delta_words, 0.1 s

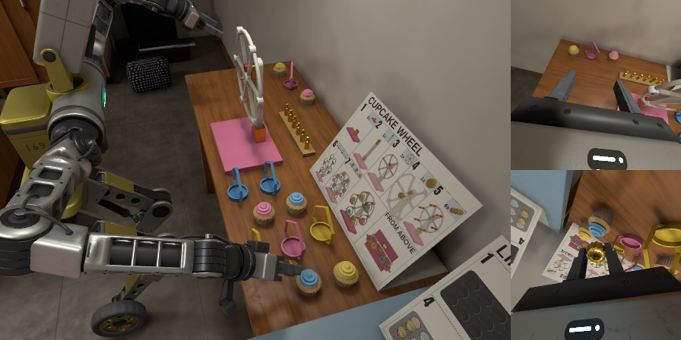R 70 663 381, 74 62 26, -66 59 47, 32. L -132 467 1164, 75 58 31, 33 7 -94, 70. Base. Camera 768, 0 70 72, 100 0 0

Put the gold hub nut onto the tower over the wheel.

R right 1 up 8 away 6 tipaway 4 cw 1 tipright 7 close 10 L right 0
